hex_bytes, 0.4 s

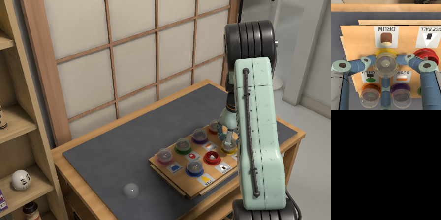R 228 801 923, 0 100 1, -98 0 -17, 44, tips 0 -30 146, 26 15 146, -26 15 146. Base. Camera 861, 0 58 81, 100 0 0

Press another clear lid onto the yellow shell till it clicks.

80680788A8077F2802CC080080F7F97EB7F37F28127FD7E5800800800
